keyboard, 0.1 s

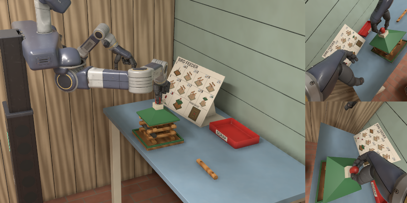R 35 806 1867, 1 100 0, 14 0 99, 19, tips 15 29 124, 24 63 126, 6 62 125, -10 43 56, -22 41 51. L -139 723 2052, 0 100 0, -100 0 -7, 60, tips 15 -9 125, 24 -84 126, 6 -85 125, -10 -40 66, -21 -39 60. Base. Camera 1021, 0 40 92, 100 -1 0

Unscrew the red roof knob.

R> w1 q9 x16 L> x1
